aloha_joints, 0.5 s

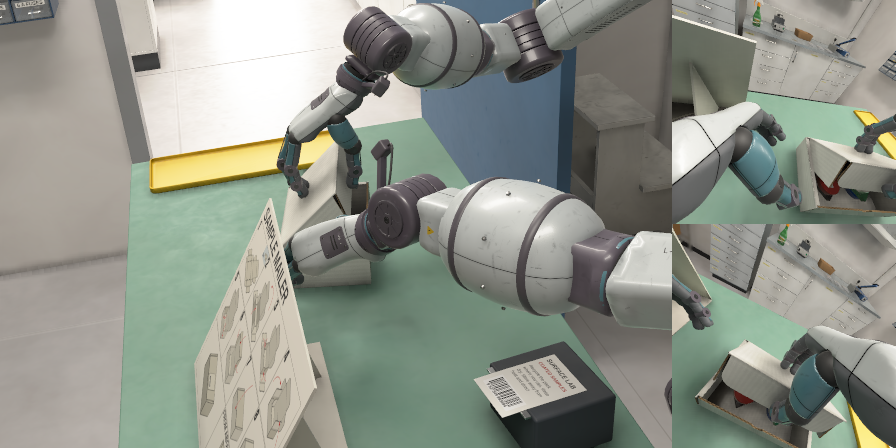R joints 40 42 -31 109 29 -89 48, 681 -287 995, -6 2 -100, 97 -25 -6, 62, tips 21 17 153, 30 99 155, 6 100 155. L joints 67 32 -78 91 56 -37 82, 723 -102 968, -14 -73 -67, -98 2 19, 87, tips 21 -4 153, 30 -111 155, 6 -112 154. Torso joints 565. Base. Camera 893 1017 1675, -14 -85 -50, -97 22 -9
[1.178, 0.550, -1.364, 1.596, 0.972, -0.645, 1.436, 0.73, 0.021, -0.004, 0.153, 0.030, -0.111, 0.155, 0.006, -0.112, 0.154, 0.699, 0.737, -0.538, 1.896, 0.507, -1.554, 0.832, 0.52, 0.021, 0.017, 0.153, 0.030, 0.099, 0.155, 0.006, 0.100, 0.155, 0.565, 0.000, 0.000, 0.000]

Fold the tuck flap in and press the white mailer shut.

[1.178, 0.550, -1.365, 1.594, 0.974, -0.645, 1.435, 0.73, 0.022, -0.004, 0.153, 0.030, -0.111, 0.155, 0.006, -0.112, 0.154, 0.560, 0.773, -0.548, 2.008, 0.251, -1.375, 0.937, 0.39, 0.021, 0.021, 0.153, 0.030, 0.099, 0.155, 0.006, 0.097, 0.155, 0.565, 0.000, 0.000, 0.000]
